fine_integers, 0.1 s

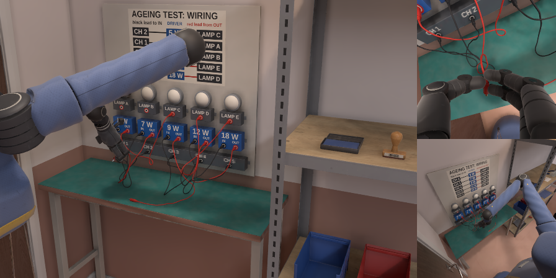R 697 -84 164, 52 5 -85, -34 -90 -26, 0, tips 0 -13 159, 15 4 160, -15 13 161. Base. Camera -707 -1166 817, 86 41 -32, 43 -90 0
69733,-8408,16432,-28115,6049,-7778,0,0,-1288,15868,1517,428,15990,-1517,1324,16097,0,0,0

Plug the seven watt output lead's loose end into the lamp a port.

71712,-5978,19456,-26037,11530,-6173,0,0,-99,15154,1517,-457,15477,-1517,137,15488,-3,-7,-7
